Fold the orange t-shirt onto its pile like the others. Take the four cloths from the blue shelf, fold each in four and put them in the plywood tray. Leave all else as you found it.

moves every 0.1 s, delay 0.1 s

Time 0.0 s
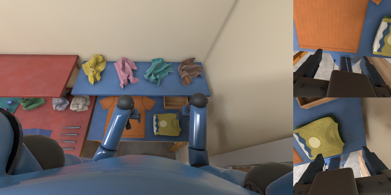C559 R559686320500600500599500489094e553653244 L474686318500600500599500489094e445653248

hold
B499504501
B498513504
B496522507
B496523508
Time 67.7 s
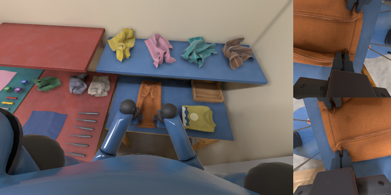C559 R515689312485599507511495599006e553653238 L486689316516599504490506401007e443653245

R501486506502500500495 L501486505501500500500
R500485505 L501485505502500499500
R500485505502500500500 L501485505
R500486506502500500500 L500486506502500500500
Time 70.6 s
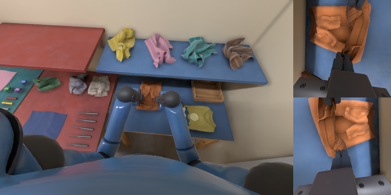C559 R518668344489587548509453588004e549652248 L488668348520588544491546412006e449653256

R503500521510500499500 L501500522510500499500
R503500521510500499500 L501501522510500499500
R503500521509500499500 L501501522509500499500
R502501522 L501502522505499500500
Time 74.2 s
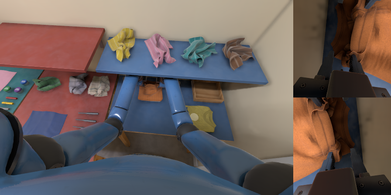C559 R523683388489590543509458590040e544639284 L492683392519590540490542410040e458641292

R501499511 L501500510501500499500
R500499507502501500500 L501499507502500499500
R500496503505501499500 L500496503505500500500
R500492499508500499500 L500491499508500500500
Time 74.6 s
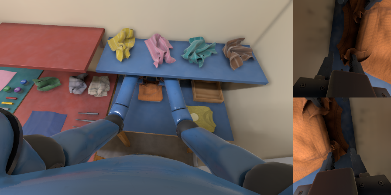C559 R523683391489589545510456589040e544638287 L492683395520589542491544411040e459640294

R500487497509500499500 L500487496509500499500
R499485495509500499500 L500485495509500499500
R499486494509500499500 L499487495509500499500
R499490494508500499500 L499490494508500499500
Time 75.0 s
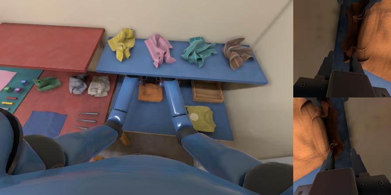C559 R523676390491581558509443581040e544643279 L492676394521581555491557419040e457644286

R499494492 L500494491
R499498489500500500503 L500497488500500500503
R498499485497500501500 L499499485497500500500
R498499481497500501505 L499499481497500500505
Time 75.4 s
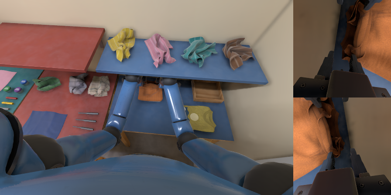C559 R522675385490580559509441580040e545645274 L492675388521580556492559420040e456647281

R497499476497500500500 L499499476497500500500
R496499472497500500500 L499499472497500501506
R496499469497500500500 L499499468497500501500
R496500466497500500503 L499500465497500500500
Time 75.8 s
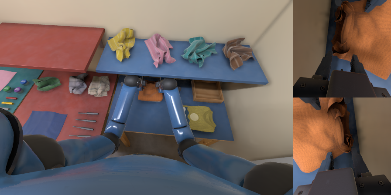C559 R521674373490582556509445583045e545648266 L491674376521582553491555417046e454650273

R495499463497500500500 L498500462497500500500
R494499460496500501500 L498500459497500500504
R494500457496500501500 L499500456496500500500
R495500459497499500500 L499500458
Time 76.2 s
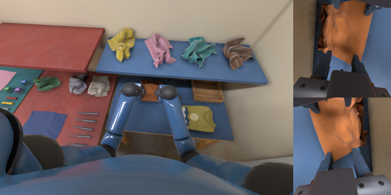C559 R518674355490585552510449586048e548652253 L491674358521585549491551415050e450652260

R497500475 L499500474498500500500
hold
R500501501 L500500501
hold
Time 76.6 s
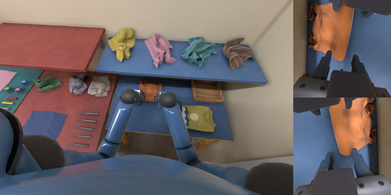C559 R517674349490586551509450586048e549652249 L490674352521586548491550414050e448653256

hold
hold
hold
R500499499 L501499499
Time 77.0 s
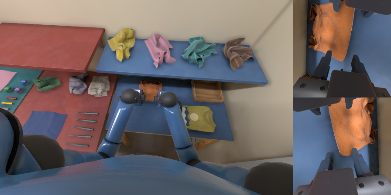C559 R517674349490586550509450586048e549652249 L490674351521586547491550414050e448653256

hold
L500500500
hold
hold
R498500506502500501489 L502501506502501499487
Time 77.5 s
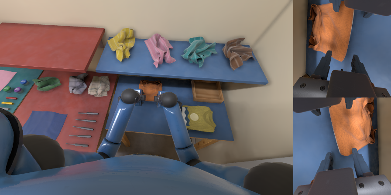C559 R517674348490586550509450586048e549652248 L490674351521586547491550414050e448653255

R496502513504499502476 L505503512503502498474
R495504516504498502500 L506504515504502497500
R496505516504498502464 L505505515504502497465
R497505516504499502500 L504505515504502497500
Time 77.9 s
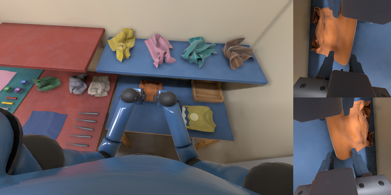C559 R516675354486583554509446584030e548652250 L492676356525583551491554416025e449653257

R498506515504499502500 L504506515504502497500
R498509515503499502500 L504509515
R499511516502499501500 L504511516501500500500
R500511517 L503511517501500500500
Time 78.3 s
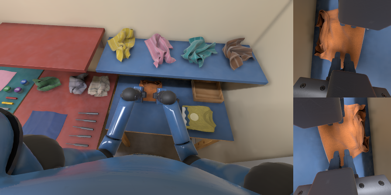C559 R515679361483580558509442581012e548652254 L494679363528580553491558419012e450652261

R500510517501500500500 L503511516501500500500
R500508515 L503508515501500500500
R500504514 L502504514
R501502513 L501502513
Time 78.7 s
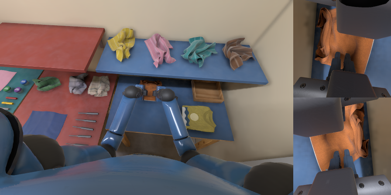C559 R515683368483579559509442581012e547650258 L496684370528579554491559420012e452651265

R501501514 L502501513
R501501515 L502501515
R502500516 L502500517
R502501517 L502500518
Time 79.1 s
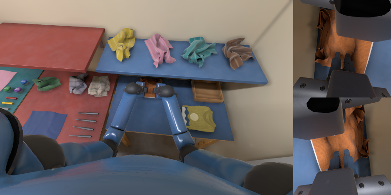C559 R515684374483579559509441581012e546649263 L496684376528579554491559420012e453650270

R502500519 L502500518
R502500520 L502500519
R502500520 L502500520
R502499520 L502500520
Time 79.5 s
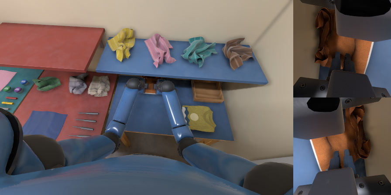C559 R516684384483579559509441581012e544646273 L497684385528579554491559420012e456647279

R502499519 L502500519
R502500518 L501499518
R502500516 L501499516
R502500513 L501500514
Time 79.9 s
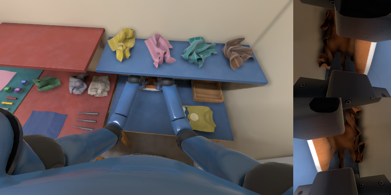C559 R517684392483579559509441581012e544642280 L498684394528579554491559420012e458644287

R501499511 L501500511
R501499508 L501499508
R500499506 L501499505
R501496502501500499500 L500496502502500500500
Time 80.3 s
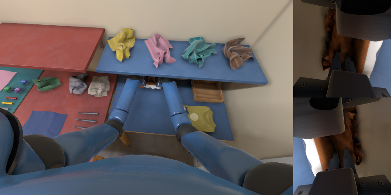C559 R518684396483579559509441581012e543640284 L499684398528579554491559420012e458642290

R501491498503500499500 L499491499503500500500
R501486496503500500500 L498486497503500499500
R502484495503500500500 L497484495503500499500
R502485494504500500500 L496485494503500500500
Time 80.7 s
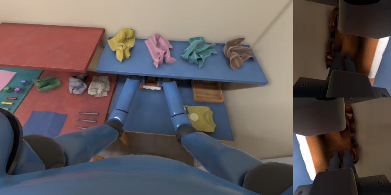C559 R518679396484577562509439578012e544641281 L498680398529577557491562422012e457644287

R502489492503500500506 L496489493503500500507
R501494490500501499500 L497494491500499500500
R500498488498501499512 L497498488498499501513
R499500484497500499500 L497500483497500502500
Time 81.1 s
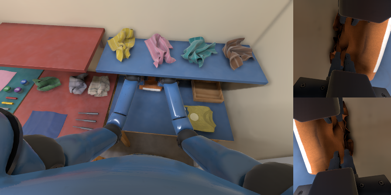C559 R519675393485575564508436577013e544643277 L496676395529575559492564423012e457645285

R499500479497501500506 L497500479497500501514
R499500473497501500500 L496499475497499501500
R498499469497500499507 L495500469497499501507
R497499465497500499500 L495500465497499501500
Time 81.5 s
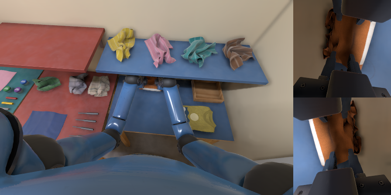C559 R518676383486578561509440579030e545646271 L495676386526578556491560421031e455648278

R497500462496501499506 L495500462497500501506
R497501459496501499500 L495500459497500502500
R496501456497501500507 L495500456497499502506
R496500453497501500500 L495500453497499501500
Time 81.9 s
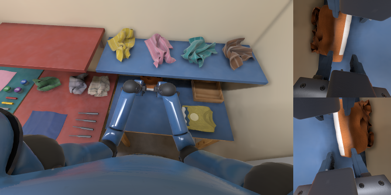C559 R517676366487581557509444582043e546650259 L493676369524581553490556418044e452651266

R496500454497500499500 L495500455497500501500
R497500472 L497500472
R499500491499500500500 L499501491
hold
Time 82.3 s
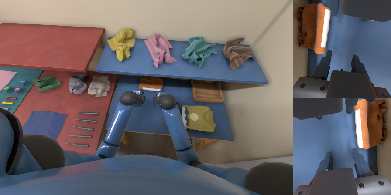C559 R516675349488583554509446584050e549653247 L490675352523583551490554416050e447653253

L500501502
hold
hold
R501499510500500500503 L500499510500500499503
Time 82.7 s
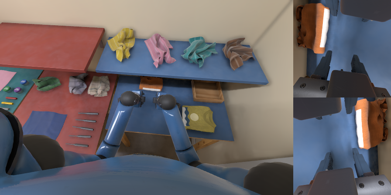C559 R515676348488584554509447584050e549653246 L490676351523584550490553416050e447653252

R502500521500501499504 L501500522500500499505
R502501525 L501501527
R503502524501501499506 L502502525500500499508
R503502521501501498500 L501501522501500499500
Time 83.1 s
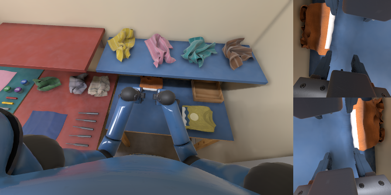C559 R516676357490584554509447584057e547651254 L491676360524583550491553416058e450652261

R502501518 L501500520501500499500
R502500517501500499500 L501500518
R502501517501501499505 L501502517501500499504
R502502515 L500502515
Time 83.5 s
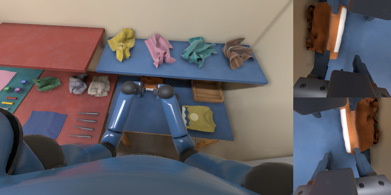C559 R517677366492583555509446583062e545650261 L491677369525582551491554416062e452651268

R502502513500501499500 L500501514500500499500
R502503512498501499500 L500502512498501499500
R501502511495500499500 L500502511495501500500
R501503509494500499500 L500503510494500500500
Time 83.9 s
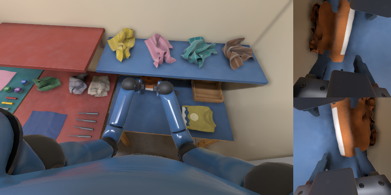C559 R518678372494584553509447585062e544647267 L491678375527583549491553415062e453649274

R501504509494501499500 L500504509494500500500
R501504507494501499500 L500505507494500500500
R501504506494501499500 L501504506494500500500
R501505504494501500500 L500505504494500500500
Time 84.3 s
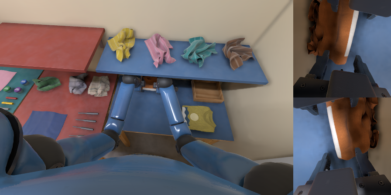C559 R519680375496589545509456589062e542644274 L492680379527587541491544411062e455647281

R501506504495500500500 L500505504495500501500
R501508503495500500500 L500507503495500501500
R500508502495500500500 L501508502495500500500
R500509502494500500500 L500510502495500500500
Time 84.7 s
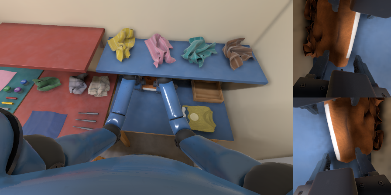C559 R519683377496593537510463592062e542642279 L492683381526591533491536407062e456645286

R500510501495500500500 L500509501495500501500
R500506500 L500505500
R500501500499500500500
hold
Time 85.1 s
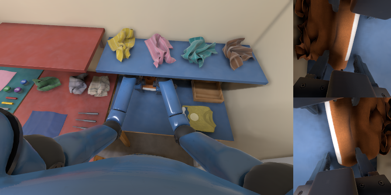C559 R519686377496595532510469594062e541640282 L492686381525593528491531405062e456643288

hold
hold
hold
R500501500 L500501501
R500501501
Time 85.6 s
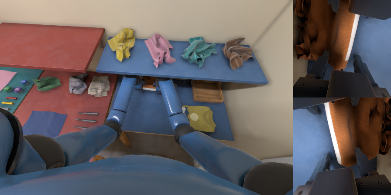C559 R519686378496595531510469595062e541640282 L492686381525593528491531405062e456643288

hold
hold
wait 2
R500500499500500500493 L500500500500500500493
hold
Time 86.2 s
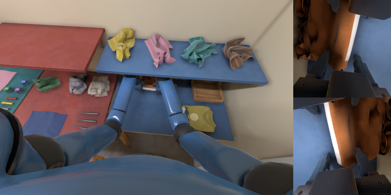C559 R519687378496595531510469595062e541640282 L492686382525593528491531405062e456643289

hold
hold
R500500500500500500493 L500500499500500500493
hold
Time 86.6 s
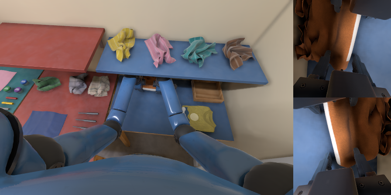C559 R519687378496595531510469595048e541640282 L492686381525593528491531405048e456643289

R500500499
R500500499500500500493 L500500499500500500494
hold
hold
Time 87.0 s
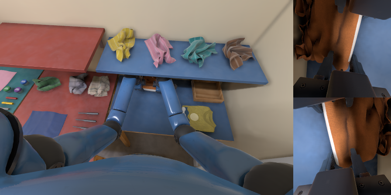C559 R519687377496595531510469595041e541640282 L492686381525593528491531405042e456643288

L500500500
hold
hold
hold
hold
hold
hold
hold
hold
R500500499
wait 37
R500500500500500500492 L500500499500500500492
hold
hold
hold
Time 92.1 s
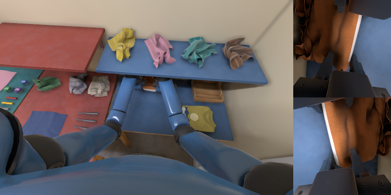C559 R519687377496595531510469595035e541640282 L492687381525593528491531405042e456644288

hold
hold
R500500499500500500494 L500500500500500500493
hold
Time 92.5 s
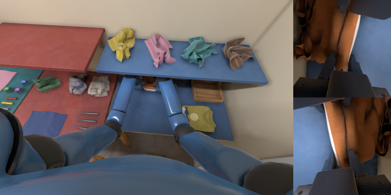C559 R519687377496595531510469595027e541640282 L492687381525593528491531405027e456644288

hold
L500500499
R500500500500500500493 L500500499500500500493
hold
hold
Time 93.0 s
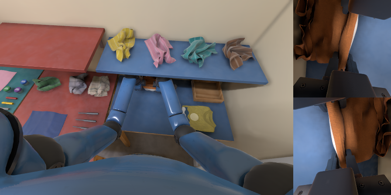C559 R519687377496595531510469595020e541641282 L492687381525593528491531405020e456644288

hold
R500500499500500500492 L500500500500500500493
hold
hold
R500500500500500500495 L500500500500500500494
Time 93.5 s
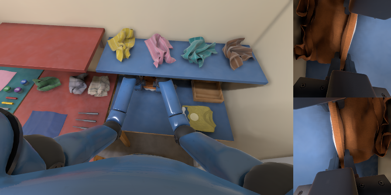C559 R519687377496595531510469595013e541641282 L492687381525593528491531405014e456644288

hold
R500500500500500500495 L500501500500500500495
R500500500500500500495 L500501500500500500495
R500501500500500500495
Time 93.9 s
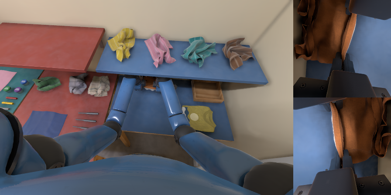C559 R519687377496595532510469595009e541641282 L492687381525593528491531405008e456644288

R500501500500500500495
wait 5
R500498496502500499500 L500498497502500500500
R499495493504501499500 L499495493505500499500
R499494491505501499500 L499494490506501499500
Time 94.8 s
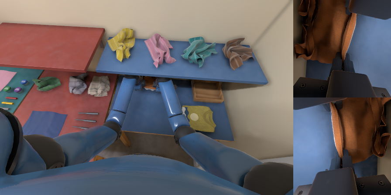C559 R519686376497594534510466594008e541642278 L492686380525592530491533406008e456645285

R499493490506500499500 L499493490505501499500
R499494489506500500500 L499493490505500499500
R499494489505500500500 L499494489506500500500
R499494489505500499500 L499495488506500500500
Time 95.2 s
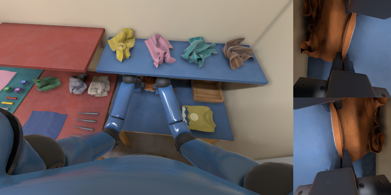C559 R519684372497591541510459591008e542645273 L491684376527589537491540409008e454648279

R499495488505500499500 L499495487505500499500
R499495486504500499500 L498495486503500499500
R498495485 L498495485502500500500
R498496484 L499496484
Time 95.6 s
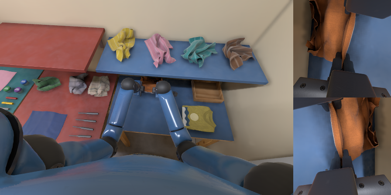C559 R518681366499588547509453588008e544649264 L490681369527586543491547412008e452651269

R499497482501500500500 L499496483501500500500
R499497481 L498496481
R498497480 L498497480
R497496479 L498497480501500500500
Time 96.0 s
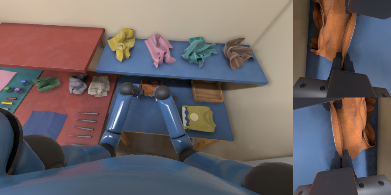C559 R517680358499588548509452587008e545651256 L490680361527586544491548413008e450652261

R498496480501500500500 L498496480
R498497480 L498496480
R498497480501500500500 L498497480501501500500
R498496482 L498497481
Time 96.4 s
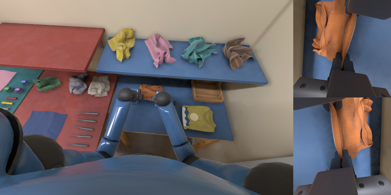C559 R516678349499587549509451587008e548652249 L489678352527585545491549413008e447653253

R498496482 L498496482
R499496483498500500500 L498496483498500500500
R499496485495500500500 L498496484495500500500
R498497485493500501500 L499496485494500500500
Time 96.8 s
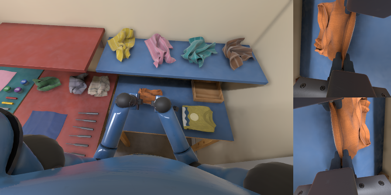C559 R515677342499587549510452587008e549653245 L488677345527585544490548413008e446653249

R498496485494500501500 L499496486494500501500
R499495485494500500500 L498496485493500501500
R499495485493500500500 L498495485493500501500
R498495486493500501500 L499495486494500501500
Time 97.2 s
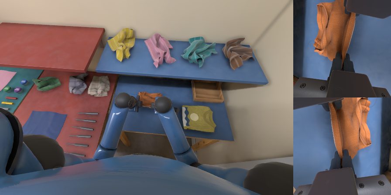C559 R515675335498592540510460591008e549653245 L487675338527589536490540409008e445653248

R498495487494500501500 L499495487494500500500
R499495488494500501500 L498495487494500500500
R499496488494500501500 L498495488494500501500
R500497493496500500500 L499497492496500501500
